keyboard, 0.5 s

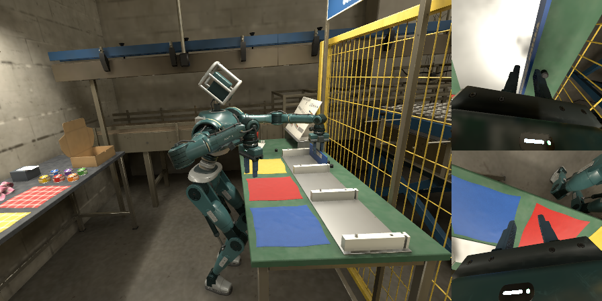R 83 404 929, -1 100 0, -51 -1 86, 46. L 547 491 1383, 0 100 1, 100 0 -2, 28. Base. Camera 559, -2 30 95, 100 7 0

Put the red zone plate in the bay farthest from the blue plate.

L> a54 r60 w37 e1
